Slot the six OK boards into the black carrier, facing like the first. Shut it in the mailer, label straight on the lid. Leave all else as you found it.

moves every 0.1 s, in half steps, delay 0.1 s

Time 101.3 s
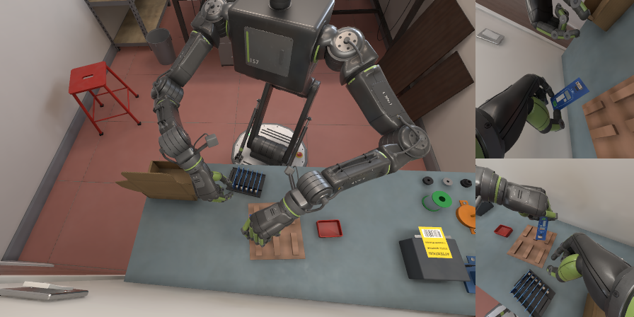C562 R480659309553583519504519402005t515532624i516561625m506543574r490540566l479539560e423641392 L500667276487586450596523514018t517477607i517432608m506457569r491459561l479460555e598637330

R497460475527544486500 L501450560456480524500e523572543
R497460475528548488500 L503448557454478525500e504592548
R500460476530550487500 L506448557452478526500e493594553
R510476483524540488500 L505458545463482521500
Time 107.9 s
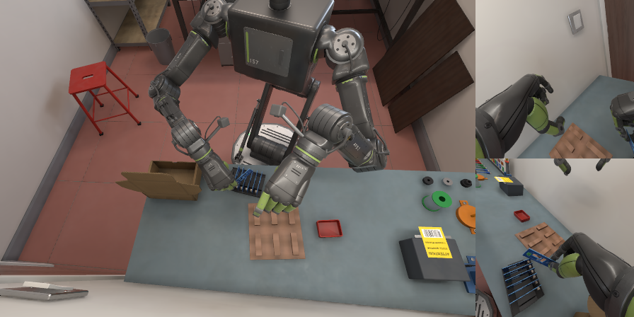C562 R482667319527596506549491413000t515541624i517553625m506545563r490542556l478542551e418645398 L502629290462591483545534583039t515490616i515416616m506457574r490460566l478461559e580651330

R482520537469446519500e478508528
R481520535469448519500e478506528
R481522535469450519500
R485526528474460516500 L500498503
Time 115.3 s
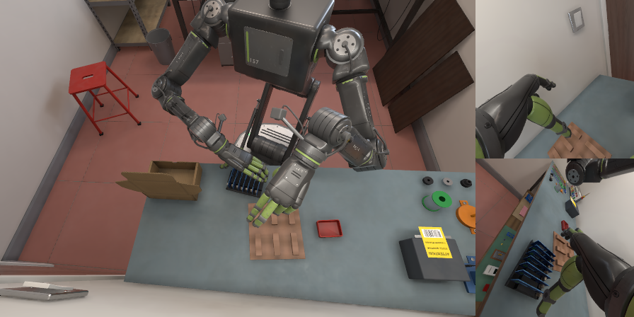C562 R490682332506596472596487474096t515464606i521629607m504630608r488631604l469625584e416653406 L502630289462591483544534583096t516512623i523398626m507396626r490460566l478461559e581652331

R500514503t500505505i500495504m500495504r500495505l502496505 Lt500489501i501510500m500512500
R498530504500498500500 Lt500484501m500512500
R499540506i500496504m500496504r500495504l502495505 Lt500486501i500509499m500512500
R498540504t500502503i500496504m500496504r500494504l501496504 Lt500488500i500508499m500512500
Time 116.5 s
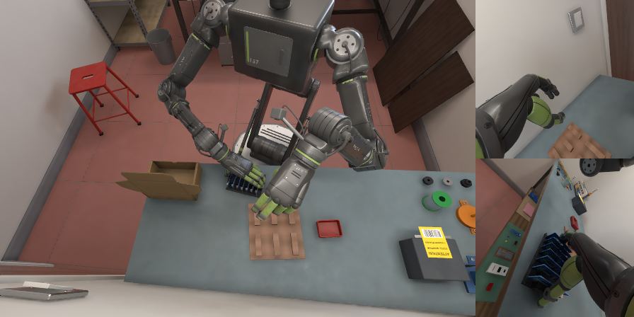C562 R489696333506596472596487475096t515473615i521619616m504620616r488621612l471618591e418660410 L502630289462591483544534583036t515479624i524428625m507427625r490460565l479461559e581652331

Rt500501500i500502499m500501500 Li500501500m500501500r500500501
Rt500498499 Lt500493499i500503500m500504499r500500498l500500499
Rt500497498 Lt500498500i500501500m500502500r500500499l500500501
Lt500501500m500500501l500500501
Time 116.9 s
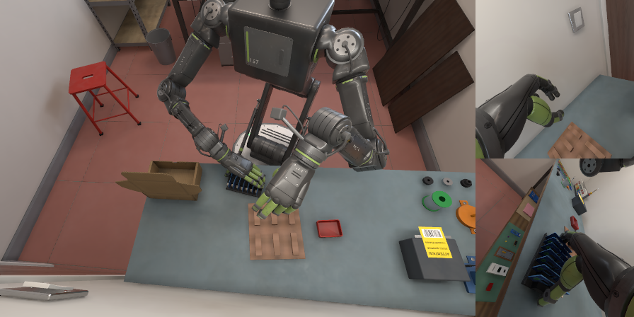C562 R489696333506596472596487475096t515474615i521620615m504621616r488621612l471618591e418660410 L502630289462591483544534583027t515473624i524431625m507432625r490460565l479461559e581652331

Li500499500m500498500r500500501l500500501
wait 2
Rt500503502i500494504m500494504r500495504l500496504
Rt500512507i500488508m500488508r500489508l500491508
Ri500488508m500487508r500489507l501490508
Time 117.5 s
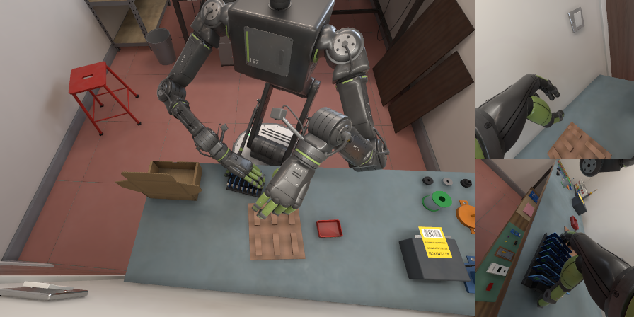C562 R489696333506596472596487475096t515475615i521618617m504618619r488619614l471616594e418660410 L502630289462591483544534583030t515476624i524431625m507430625r490460566l479461560e581652331

Rt500506504i500500499m500494503r500495503l501492506
Rt500500499i500490504m500499500l500494504
Rt500504500i500489504m500499499
Rt500506501i500489505m500496500l500497502
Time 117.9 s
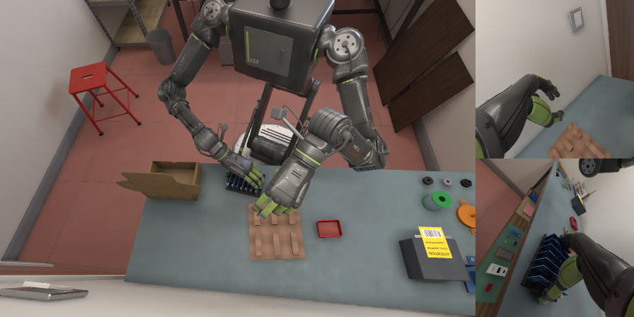C562 R490696333507596471596486476096t515476617i521615619m504612623r488613619l472605602e418660410 L502630289462591483544534583030t515476624i524431625m507430625r490460566l479461560e581652331

Rt500507502i500491504
R497500502t500507503i500490505m500497501
R498494501i500489505m500496501r500498501
R498486501t499508503i500487505
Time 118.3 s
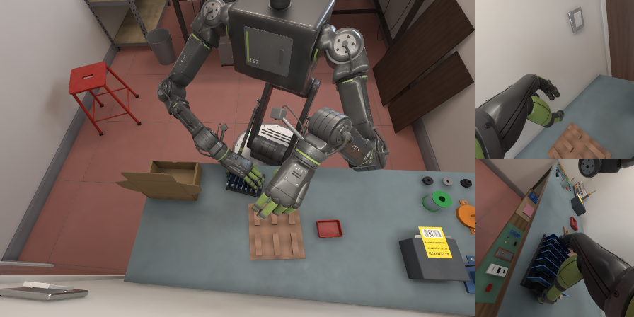C562 R490696333507596472596486476096t516479618i521617619m504611623r488613619l472603603e418660410 L502630289462591483544534583030t515476624i524431625m507430625r490460566l479461560e581652331

R498476501
R500468503t498511503i500487505m500495501r500498501
R501476502
R501488502t498513504i500487505r500497501
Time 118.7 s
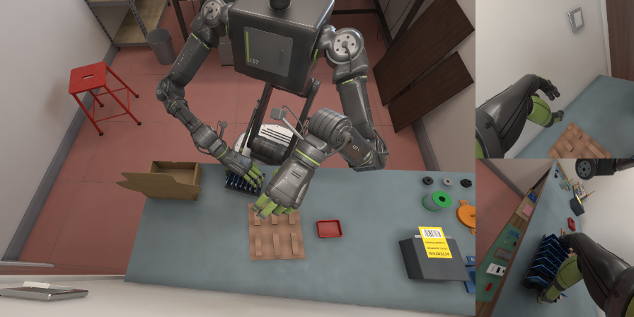C562 R489691333506596472596487475096t516479618i521615620m504611623r488612619l472603603e417658409 L502630289462591483544534583030t515476624i524431625m507430625r490460566l479461560e580652331

R500496503
Rt497515504i500485505m500493501r500496501
hold
Rt497517504i500484505
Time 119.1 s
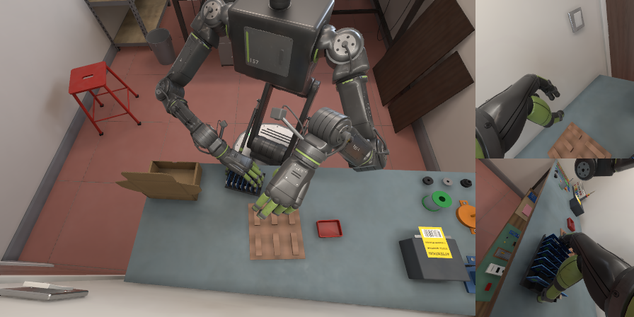C562 R489691333506596472596487475096t516479619i521615620m504611623r488612619l472603603e417658409 L502630289462591483544534583030t515476624i524431625m507430625r490460566l479461560e581652331

hold
Rt497519505i500484506m500492502
R500494503
R500478503t497521505i500482506m500491502
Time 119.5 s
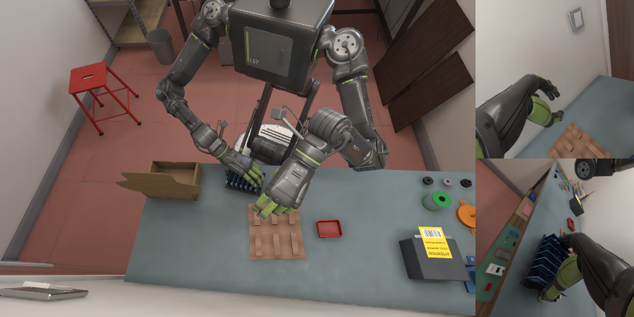C562 R489691333506596472596487475096t515479619i521614620m504611623r488612619l472603603e417658409 L502630289462591483544534583030t515476624i524431625m507430625r490460566l479461560e581652331

R500458503
R501440502
R498430501
R486434500500504500500
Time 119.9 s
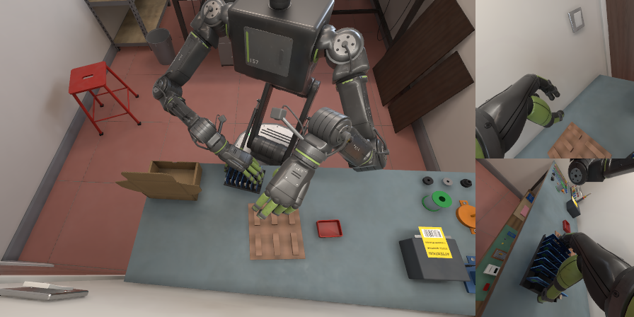C562 R489682333506596472596487475096t515479619i522614620m504610624r488612619l472603603e416655407 L502630289462591483544534583030t515476624i524431625m507430625r490460566l479461560e581652331

R468444500500508500500 L500496503500502500500
R448460499500514500500
R431470499498518501500
R423476498497522502500
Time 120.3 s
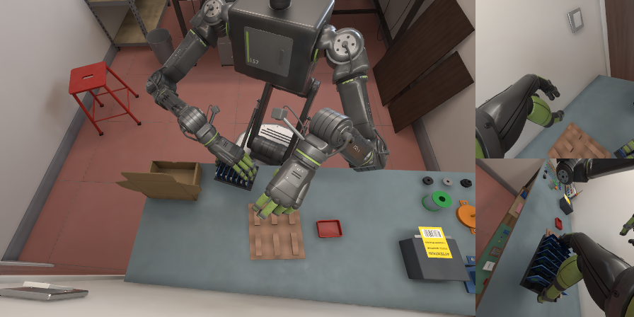C562 R481671332503596471594487468096t515479619i522614620m504610624r488612619l472603603e412649407 L502630289461591484545534583030t515476624i524431625m507430625r490460566l479461560e581652331

R424478497498522501500e467480533 L501498504
R436480499498518501500
R451484500498512501500
R473490499
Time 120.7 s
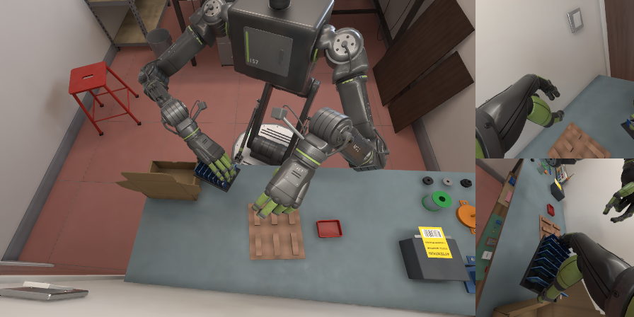C562 R465667331498595470588488455096t515479619i522614620m504610624r488612619l472603603e405645415 L502630290461591483545534583030t515476624i524431625m507430625r490460566l479461560e581652331

R491496501501502502500i499484505
hold
hold
hold
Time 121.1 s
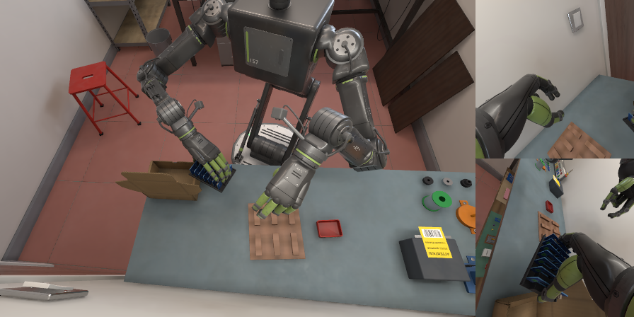C562 R463667331497595470587488453096t515479619i521614620m504611624r488612619l472603603e404644416 L502630290462591484545534583030t515476624i524431625m507430625r490460566l479461560e581652331

hold
hold
hold
R501498502
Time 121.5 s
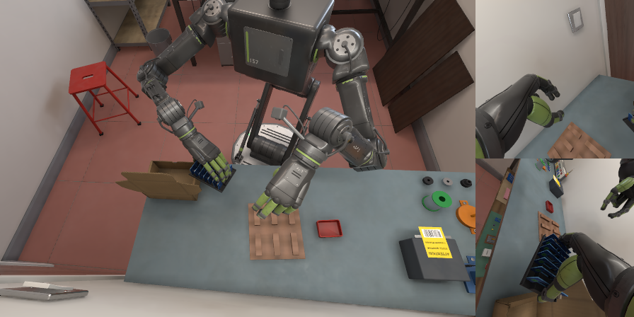C562 R463667331497595470588488453096t515479619i521614620m504611624r488612619l472603603e404644416 L502630290462591484545534583030t515476624i524431625m507430625r490460566l479461560e581652331

hold
hold
hold
B500498501
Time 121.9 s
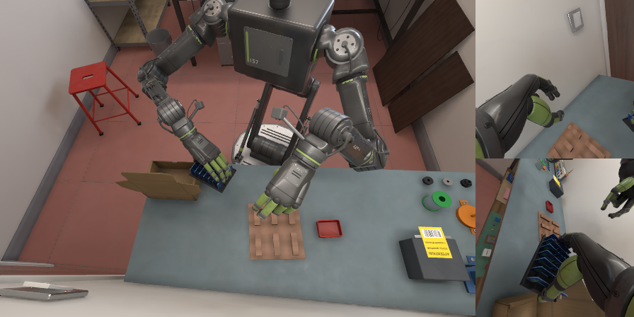C562 R463667331497595470588488453096t515479619i521614620m504611624r488612619l472603603e404644416 L502630290461591484545534583030t515476624i524431625m507430625r490460566l479461560e581652331

B499491505
B498482511
B496472517
B495463522
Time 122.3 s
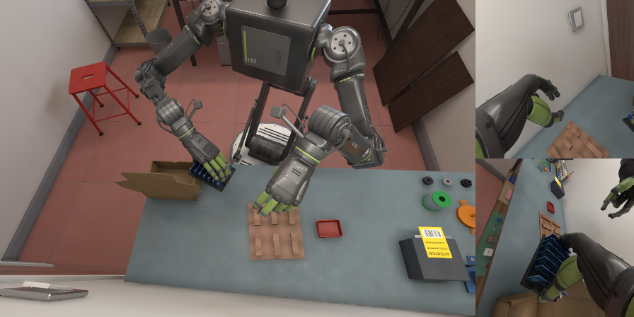C562 R462667332497595470589489455096t515479619i521614620m504611624r488612619l472603603e401644416 L502631292462591483543534584030t515476624i524431625m507430625r490460566l479461560e579652334

R496496505 B495455527
B495449531
B494444535
Rr501495501 B494439538
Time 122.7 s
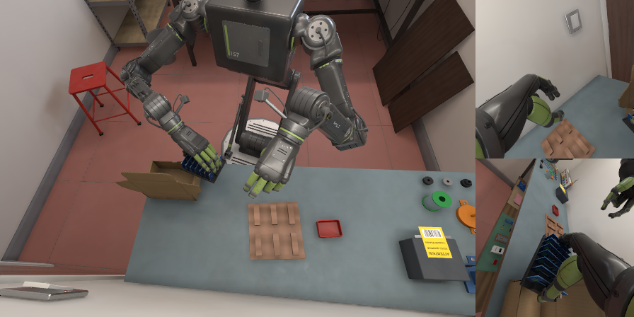C562 R453667340500595470592488463096t515479619i521614620m504611624r488612619l472603603e387644417 L496630303463591479536534587030t515476624i524431625m507430625r490460566l479461560e571652350

B494436539
B493434540
R497498502499500498500r500497501 B493434540
B494435540
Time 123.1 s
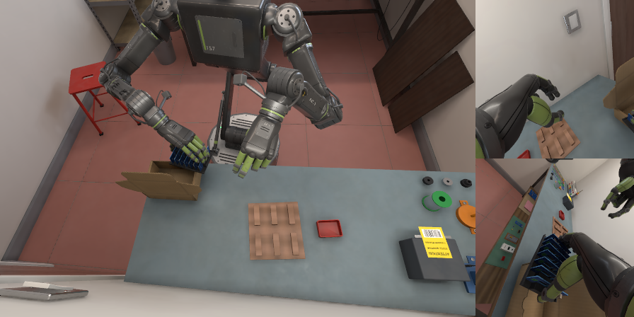C562 R441667347504595470596488475096t515479619i521614620m504611624r488612619l472603603e367644416 L488630316466591475525534591030t515476624i524431625m507430625r490460566l479461560e557652371

B494438538
B494442536
B495448532
B495455527
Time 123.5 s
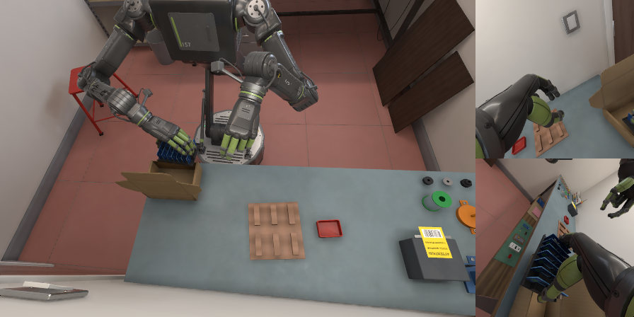C562 R428667353508595471598488486096t515479619i521614620m504611624r488612619l472603603e346645413 L479630327470591471514534593030t515476624i524431625m507430625r490460566l479461560e541652391

B495462523
B496470519
B498480513
R506496501 B499489507
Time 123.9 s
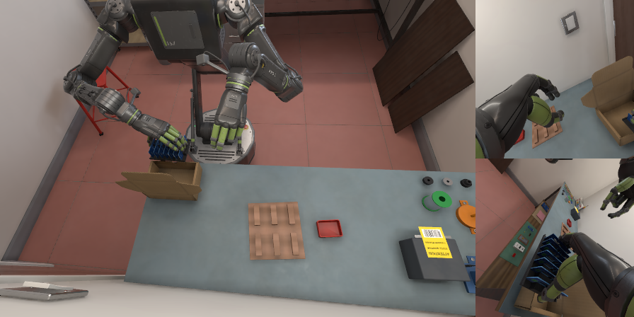C562 R421667356510595471599487492096t515479619i521614620m504611624r488612619l472603603e334645410 L473630334472591469508534594030t515476624i524431625m507430625r490460566l479461560e530652403

hold
hold
hold
hold
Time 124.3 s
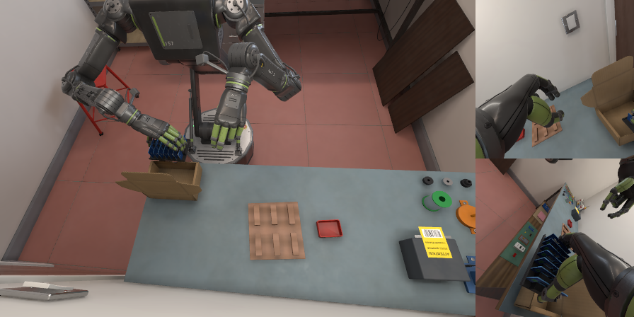C562 R421667356510595471599488493096t515479619i521614620m504611624r488612619l472603603e332645409 L473631334472591469507534594030t515476624i524431625m507430625r490460566l479461560e528652404

hold
hold
Rt498520504i499485505m500491501r501496502
hold
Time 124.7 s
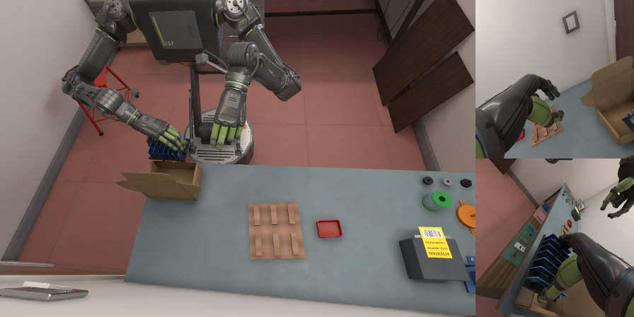C562 R421667356510595471599488493096t515479619i521614620m504611624r488612619l472603603e332645409 L473630334472591469507534594030t515476624i524431625m507430625r490460566l479461560e528652404

Rr500495502
Ri500484506m500490502r500493502
R500498493
R502504472
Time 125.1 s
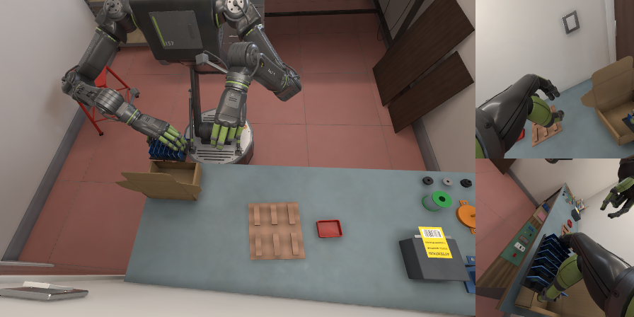C562 R421667356510595471599488493096t516480619i521615620m504611623r488612619l472603603e332645409 L473630334472591469507534594030t515476624i524431625m507430625r490460566l479461560e528652404

R504508451501500502500t496519504
R506512439
R507514437501498502500
R505516441501498502500
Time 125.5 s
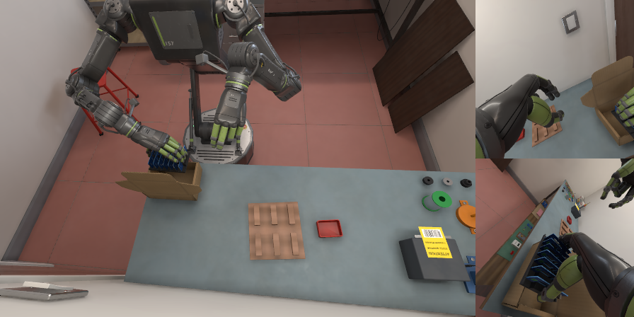C562 R422670344509596473599489493096t516480619i521615620m504611623r488612619l472603603e338644405 L473630334472591469507534594030t515476624i524431625m507430625r490460566l479461560e528652404

R502522454501500502500
R499530471
R498532487
R498530497
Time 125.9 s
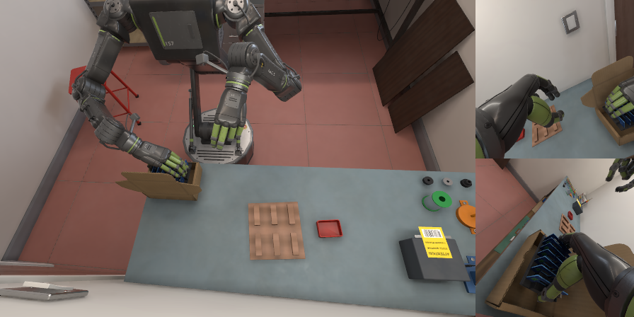C562 R423676335508596474599490494096t516480619i521615620m504611623r488612619l472603603e345645401 L473630334472591469507534594030t515476624i524431625m507430625r490460566l479461560e528652404

R498532501t495519505r501494502
R500536503
R500540503
R498540501
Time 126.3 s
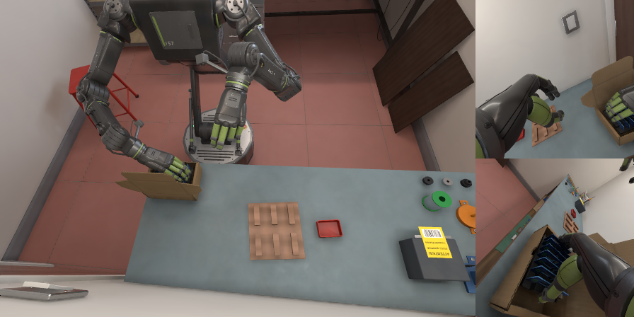C562 R423684334508596474599490494096t514478619i521614620m504610624r488611619l472603603e346648403 L473630334472591469507534594030t515476624i524431625m507430625r490460566l479461560e528652404

R500540503
R498536504t499520505i499486505
R498528504
R500518503
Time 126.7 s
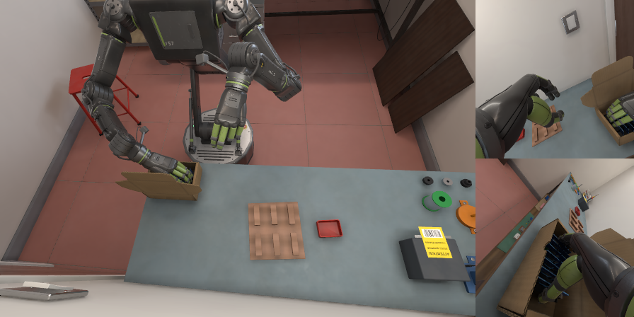C562 R423693334508596474599490493096t514478619i521614620m504610624r488611619l472603603e348653404 L473630334472591469507534594030t515476624i524431625m507430625r490460566l479461560e528652404

R500510503
R498508504
R500508503
R500508503
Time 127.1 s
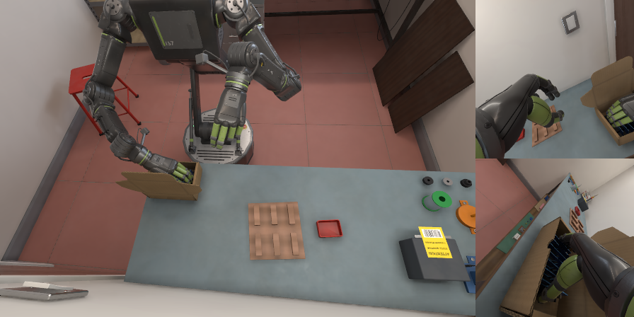C562 R423695334510596473599488493096t514479619i520614620m504610624r488611619l472603603e348654405 L473630334472591469507534594030t515476624i524431625m507430625r490460566l479461560e528652404

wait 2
R500508503t501512504i501492503m500495501r500497501
Rt500501500i500499500m500499500r500499500
Rt500498499i500502499m500502499r500502499l500501499
Rt499496497i500503498m500504498r500504497l500504498
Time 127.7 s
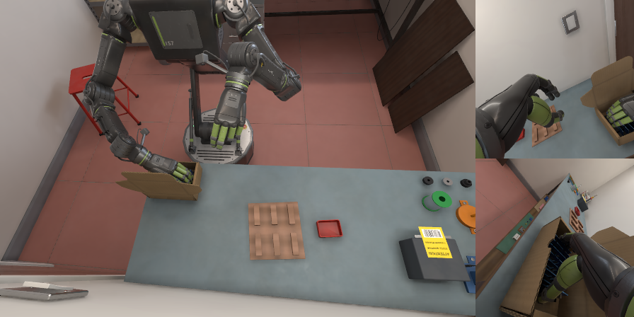C562 R423695334510596473599488494096t515477618i520616619m504611623r488612619l472603603e348654405 L473630334472591469507534594030t515476624i524431625m507430625r490460566l479461560e528652404

Rt500495496i500506495m500508494r500507495l500510493
Rt502495496i501504496m500508495r500507495l500511492
Rt501499498i501502498m500505496
Rt500502501i501499501r500502499
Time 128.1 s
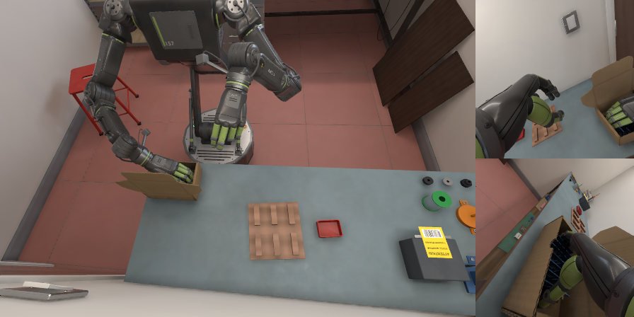C562 R423696334509596473599489494096t515471614i520621614m504619618r488619614l473610598e348654405 L473630334472591469507534594030t515476624i524431625m507430625r490460566l479461560e528652404

Ri501498502
Rt500502501l499504497
hold
Ri500499500l499504497
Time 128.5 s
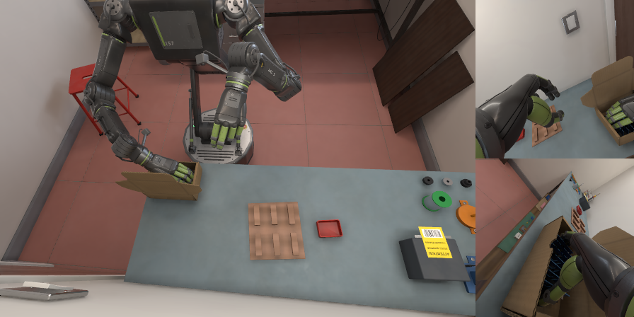C562 R423696334508596473599489494096t515474615i521620616m504620617r488620613l473612597e348654405 L473630334472591469507534594030t515476624i524431625m507430625r490460566l479461560e528652404

Rl499503497
hold
R500494503
R500488503500500503500
R500476503
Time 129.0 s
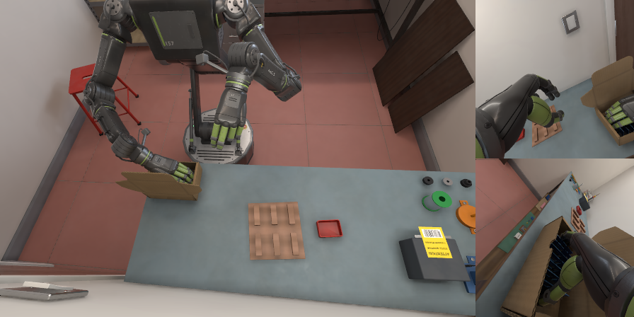C562 R423695334508596473599490493096t515475615i521619616m504620617r488620613l472613596e348654405 L473630334472591469507534594030t515476624i524431625m507430625r490460566l479461560e528652404

R500464503500500503500e495476489
R500450503
R501438502
R501432504
